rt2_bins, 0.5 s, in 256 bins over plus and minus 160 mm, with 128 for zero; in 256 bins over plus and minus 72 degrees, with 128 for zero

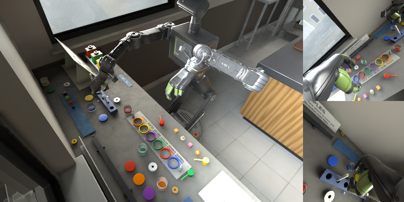R 674 -57 171, -17 -19 -97, 99 -3 -17, 14, tips 17 27 106, 17 68 108, 6 43 74, -10 40 66, -21 39 59. L 425 330 347, -1 0 -100, -100 0 1, 58, tips 15 -11 124, 24 -83 125, 7 -83 125, -10 -40 66, -22 -39 60. Base. Camera 872 785 962, -38 -57 -73, -83 55 1

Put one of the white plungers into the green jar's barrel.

0 126 126 112 129 129 134 217 128 128 128 128 128 128 128 128 128 128 128 128 128 128 128 128 128 128 128 128 128 102 128 128 128 128 128 128 128 128 128 128 128 128 128 128 128 128 128 128
